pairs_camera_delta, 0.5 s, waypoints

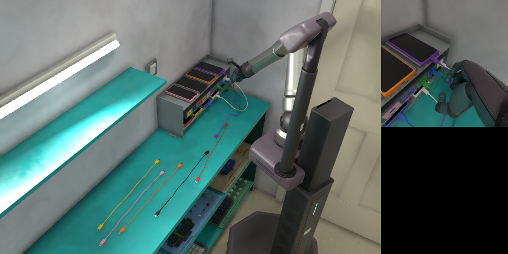R 219 -250 2136, -46 59 66, 27 -62 74, 14, tips 18 26 106, 18 68 108, 6 43 75, -10 41 66, -22 39 59. Base. Camera 2165, 1 -77 -64

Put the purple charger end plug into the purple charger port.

position x=-29 y=+123 z=-44 rotation rx=+0.6 ry=-28.3 rz=-24.8 grip=+1 thumb thumb_x=+0 thumb_y=+0 thumb_z=+0 index index_x=+0 index_y=+0 index_z=+0 middle middle_x=+0 middle_y=+0 middle_z=+0 ring ring_x=+0 ring_y=+0 ring_z=+0 little little_x=+0 little_y=+0 little_z=+0 | base forward=+0 left=+0 turn_left=+0.0
